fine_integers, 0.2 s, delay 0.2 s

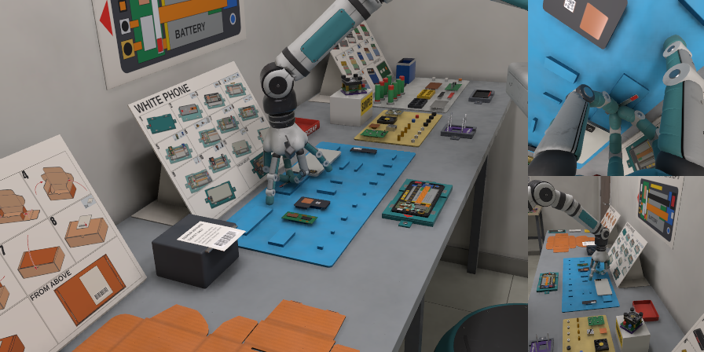R 681 111 18, -8 -6 -99, 76 -64 -3, 3, tips 0 -8 131, 98 -33 140, 7 8 132, -7 7 132, -97 -31 141. Base. Camera 519 1361 576, 16 -90 -39, -99 -15 -6
68116,11061,1846,28296,13187,-1563,311,0,-840,13147,9788,-3270,14040,689,777,13240,-663,734,13230,-9725,-3147,14084,0,0,0

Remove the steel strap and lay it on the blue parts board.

67994,11067,1190,28220,13205,-1659,0,0,-753,13088,9749,-3139,14059,509,716,13100,-424,607,13085,-9793,-3182,14054,6,14,1
